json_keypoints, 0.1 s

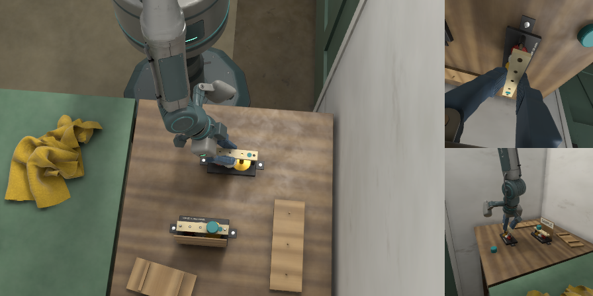R 510 78 79, 13 45 -88, -96 27 -1, 23. Base. Camera 926 -16 1315, -32 6 -94, 18 98 0
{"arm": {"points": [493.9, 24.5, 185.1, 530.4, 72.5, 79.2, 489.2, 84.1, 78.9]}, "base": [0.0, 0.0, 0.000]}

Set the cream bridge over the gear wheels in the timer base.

{"arm": {"points": [496.0, 24.4, 180.6, 527.0, 75.0, 75.0, 495.0, 83.5, 74.8]}, "base": [0.2, -0.2, 0.000]}
